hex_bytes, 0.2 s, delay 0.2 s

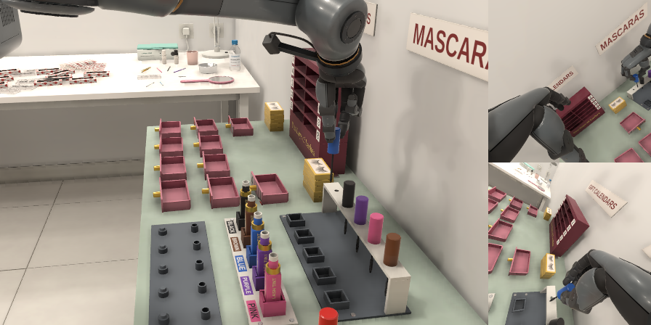R 146 273 779, 1 100 0, 41 0 91, 10, tips 17 33 123, 25 59 125, 6 61 125, -13 41 58. L -25 58 1044, 0 100 0, -99 0 -12, 96, tips 17 13 122, 29 -106 123, 6 -107 125, -18 -107 121. Base. Camera 448, 0 39 92, 100 0 0

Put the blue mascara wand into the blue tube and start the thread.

8DE64579780080A707FFF8008008008008008008008008007FE8197F8800800800800800800000800800800800800800800800800800800800800800800
